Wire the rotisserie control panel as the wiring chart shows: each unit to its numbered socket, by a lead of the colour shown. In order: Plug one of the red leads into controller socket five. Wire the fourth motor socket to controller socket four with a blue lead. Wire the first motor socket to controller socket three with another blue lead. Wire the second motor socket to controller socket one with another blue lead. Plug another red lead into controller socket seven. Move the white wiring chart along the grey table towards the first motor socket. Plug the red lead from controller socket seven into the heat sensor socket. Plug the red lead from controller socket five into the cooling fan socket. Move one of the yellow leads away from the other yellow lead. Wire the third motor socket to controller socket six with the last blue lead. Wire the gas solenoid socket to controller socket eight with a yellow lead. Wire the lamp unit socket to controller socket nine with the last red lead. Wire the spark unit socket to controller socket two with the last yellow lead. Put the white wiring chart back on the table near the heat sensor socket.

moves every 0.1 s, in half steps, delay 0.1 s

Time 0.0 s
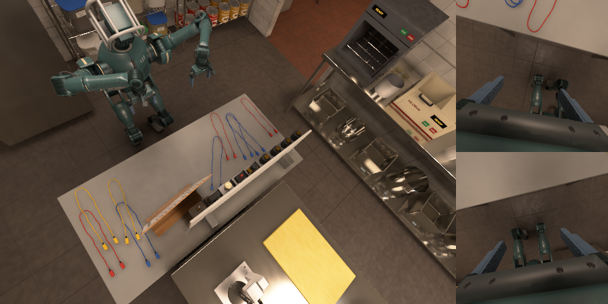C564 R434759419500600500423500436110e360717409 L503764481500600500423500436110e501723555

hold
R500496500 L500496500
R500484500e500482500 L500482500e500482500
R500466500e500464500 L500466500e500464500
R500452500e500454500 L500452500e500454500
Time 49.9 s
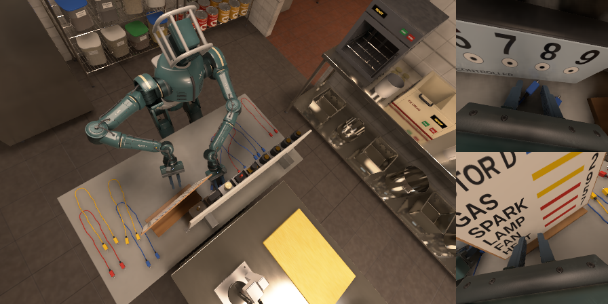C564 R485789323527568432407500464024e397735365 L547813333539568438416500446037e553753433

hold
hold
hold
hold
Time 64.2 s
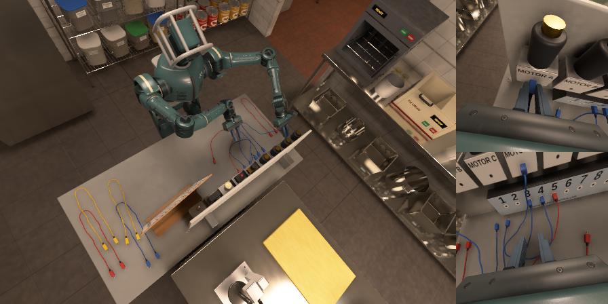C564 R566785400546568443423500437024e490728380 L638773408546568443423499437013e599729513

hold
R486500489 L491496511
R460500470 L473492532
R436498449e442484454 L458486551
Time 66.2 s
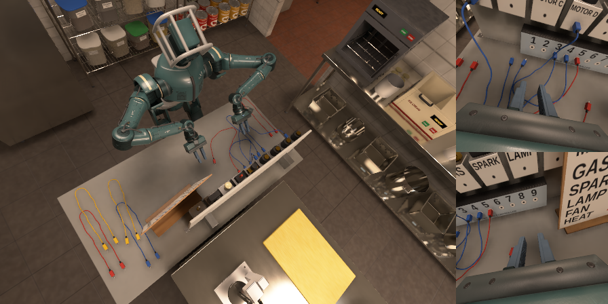C564 R516784361546568443423499436024e427726357 L578784412547568444423500436024e599726500

L500500500
hold
B500501504
B501503514
B502506530
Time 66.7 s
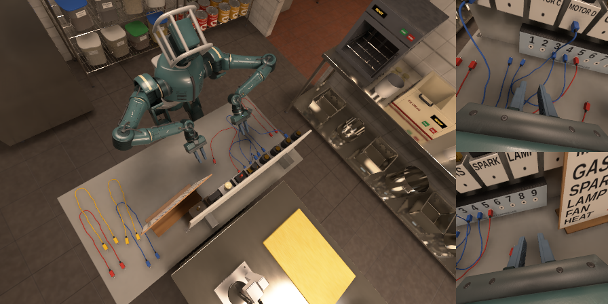C564 R518784361547568444423500436024e430726357 L579784413547568444423500436024e599726501

B503510545
B504513558
B504515566
B504516571
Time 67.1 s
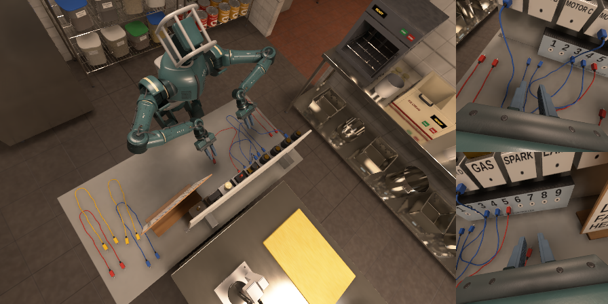C564 R538784371554568451433499426024e454726354 L591784431555568451433500426024e598726523

B504517572
B504516569
B504514561
B504511551
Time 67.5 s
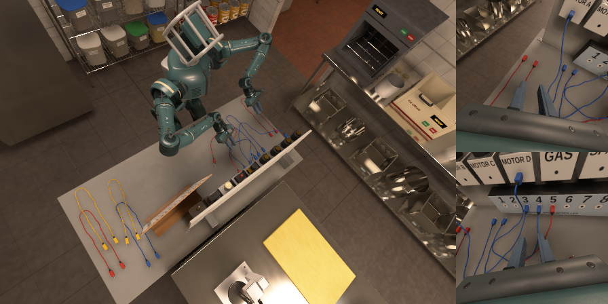C564 R562784388562568461448499415024e479726355 L604784457562568462448500415024e594726545

B503508538
B501505522
hold
hold
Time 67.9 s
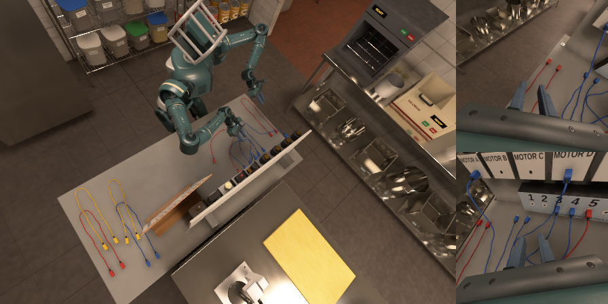C564 R576784401566568469458499409024e498726359 L609784474566568470458500409024e589726561

hold
hold
hold
hold
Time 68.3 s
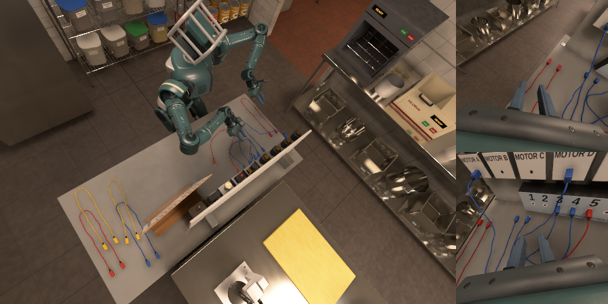C564 R576784401566568469458499409024e497726359 L609784474567568470459500409024e589726561

R474502505 L493498466500508500500
R451504507500504500500 L486494430500518500500
R450504496500516500500 L478492404500526500500e517488431
R463504486500528500500 L477492396500528500500e514486424
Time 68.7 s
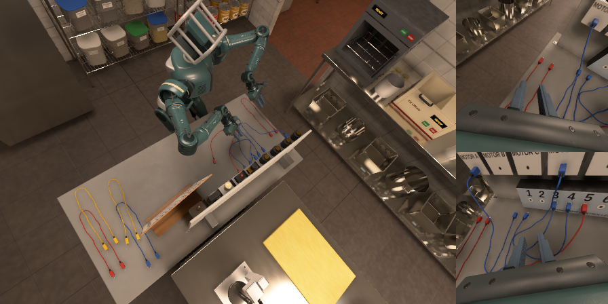C564 R569784402566568468456500410024e495727358 L607783464564568464451500413024e591726555

R471504480500532500500 L477490392500530500500e510490421
R471502476500534500500 L478492389500530500500e508496422
R471502474500534500500 L480490388498530501500e504496426
R471502476500534500500 L487492389498530501500e500500428
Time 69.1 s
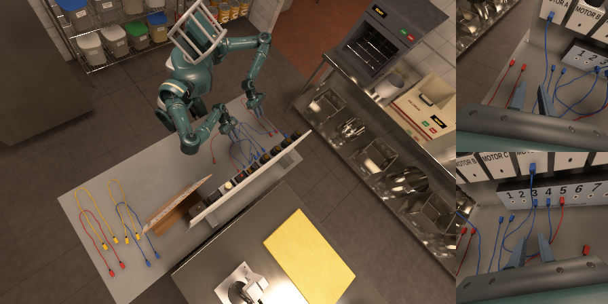C564 R562784397556568453436500423024e498727359 L602781441555568452434500425024e593724539

R471502476503534501500 L506494392500522500500e497502427
R473502475502532499500 L525498396500512500500
R477502478500528500500 L541514407
R482502484500522500500 L547534419
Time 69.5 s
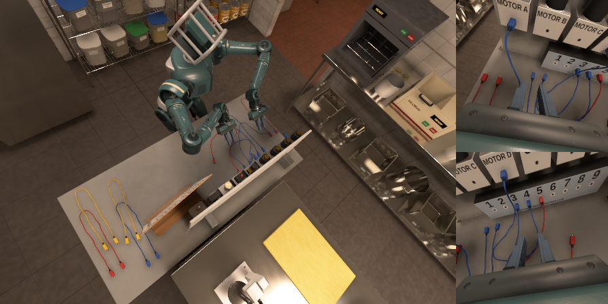C564 R556785392544568441420501440024e500727359 L604781418547569445424500435024e593724522

R490500492500512500500 L541564444e497546444
L528588465e499556459
L517588484e500552476
L510572493
